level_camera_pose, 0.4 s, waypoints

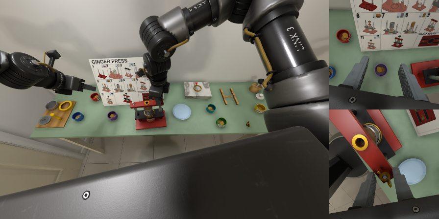R -25 435 323, 0 100 0, 25 0 97, 30. L -352 371 345, 11 85 52, 98 0 -22, 53. Base. Camera 649, 0 85 52, 100 0 0
R494609331500600500525500597030 L412593336511585552598500478053 B500500500

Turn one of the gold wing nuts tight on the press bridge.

R494610331500600500525500597030
